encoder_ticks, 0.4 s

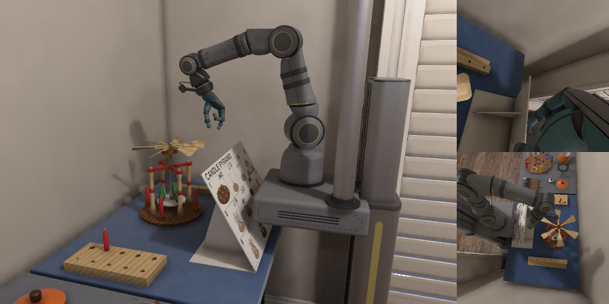R joints -20 7 -25 101 -10 97 121, 361 -44 339, -5 32 -94, -64 -73 -22, 15, tips 12 20 104, 13 59 105, 5 36 62. Torso joints 587. Base. Camera -5 1032 537, 27 -93 -25, -96 -28 0
1817,2129,1763,3199,1936,3150,3421,15,12,20,104,13,59,105,5,36,62,587,0,0,2048

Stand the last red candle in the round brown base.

1713,1996,1863,3238,1814,3056,3389,15,12,20,104,13,60,105,5,37,61,587,0,0,2048
